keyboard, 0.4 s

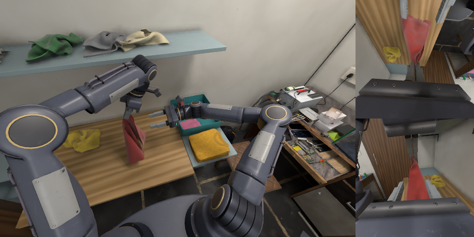R -123 462 413, -96 9 -25, -25 0 97, 59. L -220 400 389, -48 87 -14, 29 0 -96, 2. Base. Camera 1573, 0 73 68, 100 0 0

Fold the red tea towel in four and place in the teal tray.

R> f2 s17 e12 l2 x7
